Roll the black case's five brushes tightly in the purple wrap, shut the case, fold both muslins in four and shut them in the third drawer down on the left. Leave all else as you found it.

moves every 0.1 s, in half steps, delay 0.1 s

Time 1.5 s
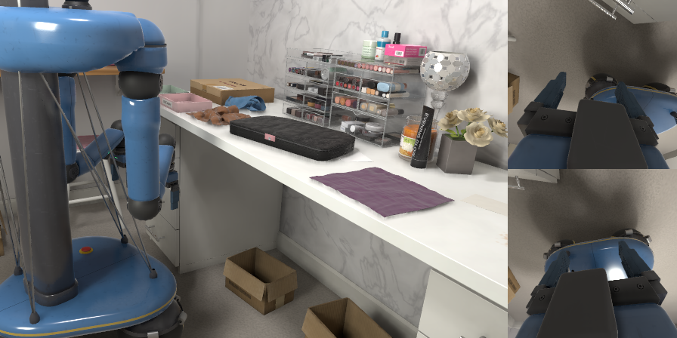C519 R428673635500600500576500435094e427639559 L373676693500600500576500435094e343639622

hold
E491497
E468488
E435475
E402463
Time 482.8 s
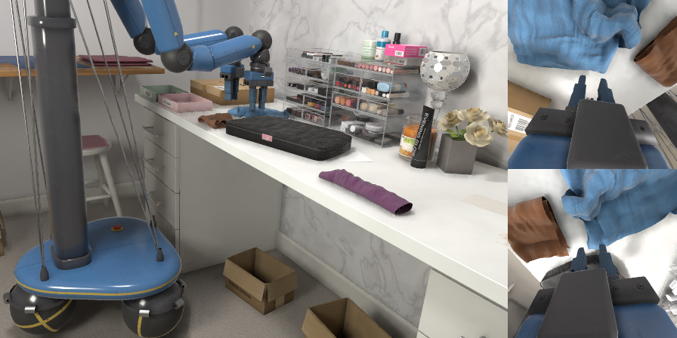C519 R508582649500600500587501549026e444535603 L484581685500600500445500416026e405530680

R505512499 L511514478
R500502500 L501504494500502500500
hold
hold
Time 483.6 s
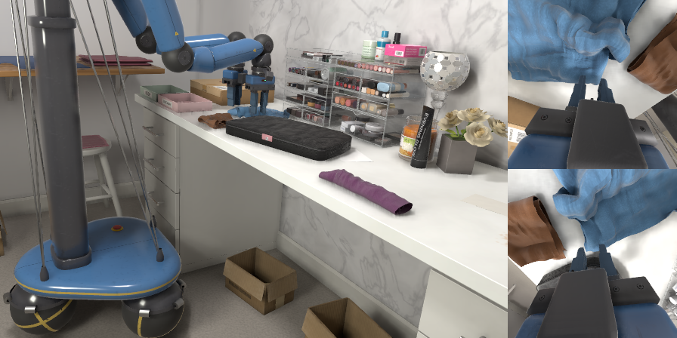C519 R509585648500600500588501547026e445535603 L487585680500600501440500420026e407529679

R501526498 L501526498
R501528498501500498500 L499528497
R500524500 L500524496
R498518499 L499518497
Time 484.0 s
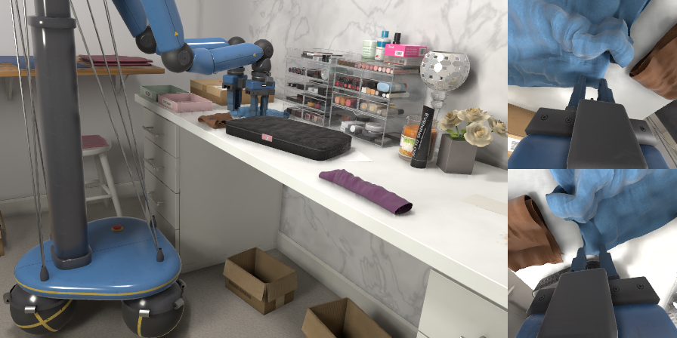C519 R510590648500600500588500547026e444535603 L487590679500600500440500420026e407529679

R500514500 L500512500
R500514500 L500512500
R500508500 L500510500
R500504500
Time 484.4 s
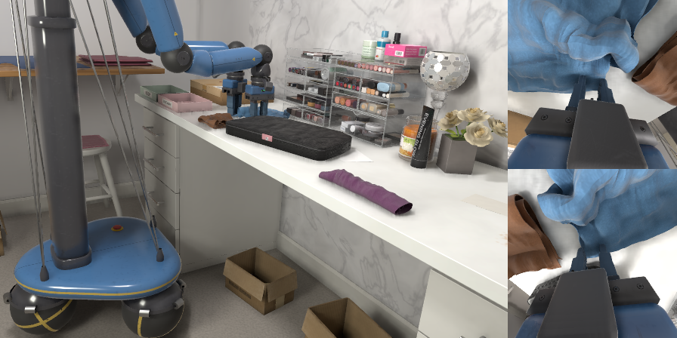C519 R510594648500600500588500547026e444535603 L487593679500600500440500420026e407529679

hold
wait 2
R500500500 L500502500
R500502500 L500504500
R500504500 L500506500
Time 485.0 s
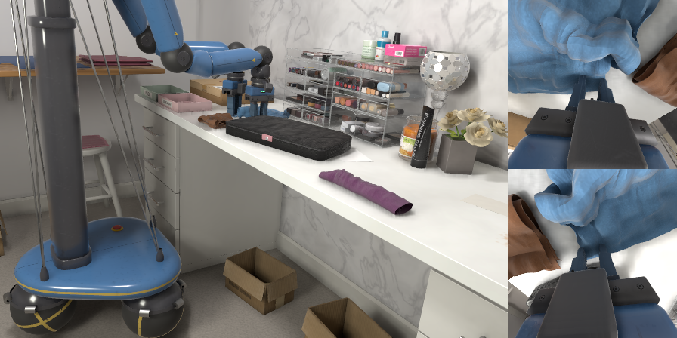C519 R510594648500600500588500547026e444535603 L487594679500600500440500420026e407529679

R500504500
R500506500
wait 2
L500508500
R500508500
L500506500
R500506500500500500495 L500506500500500500495
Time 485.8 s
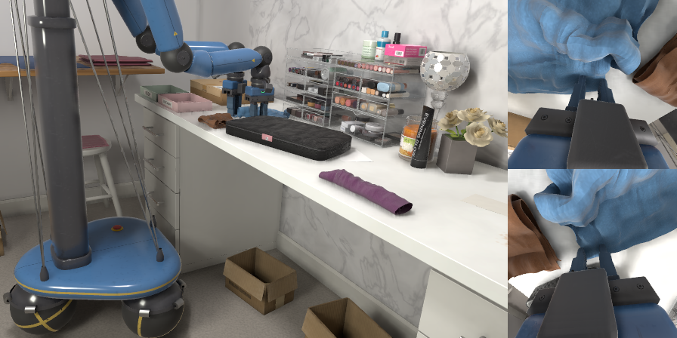C519 R510594648501600500588499547026e444535603 L487594679500600500440500420026e407529679

hold
hold
hold
R500508500 L500508500
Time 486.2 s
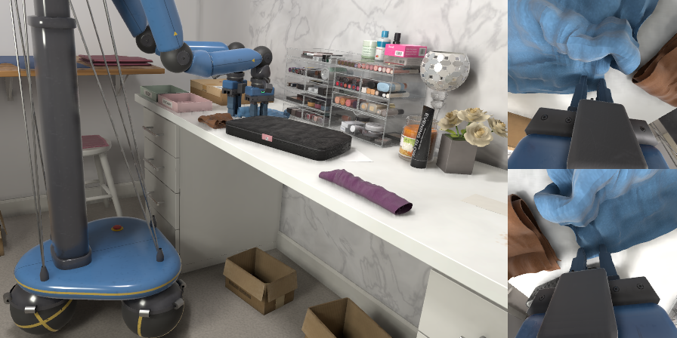C519 R510594648501600500588499547022e444535603 L487594679500600500440500420021e407529679

hold
R500508500499500502495 L499508502500500500496
R500506500
hold
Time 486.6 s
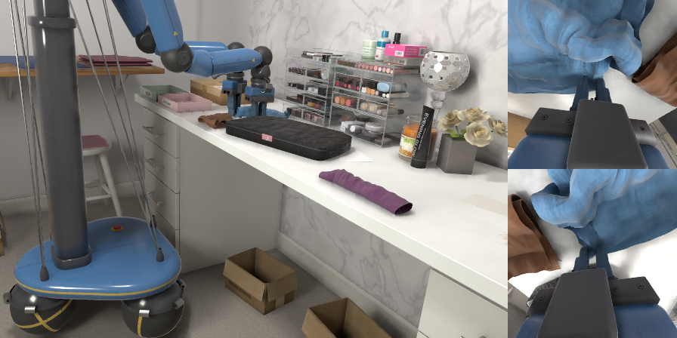C519 R510594648500600500588500547017e444535603 L487594679501600499440500420017e407529679

R500508500
R500508500500500500495 L499506502500500500496
hold
L502508501
R498506499
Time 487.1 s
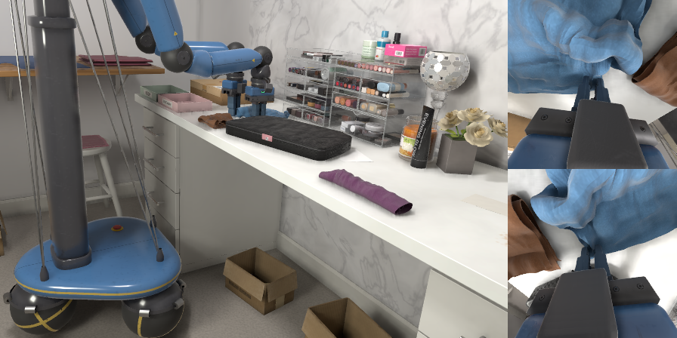C519 R510594648500600500588500547013e444535603 L487594679501600499440500420014e407529679

R500506500500500500497 L499508502502500501496
R500508500500500500497
hold
hold
R500506500499500502497 L499508502499500502497
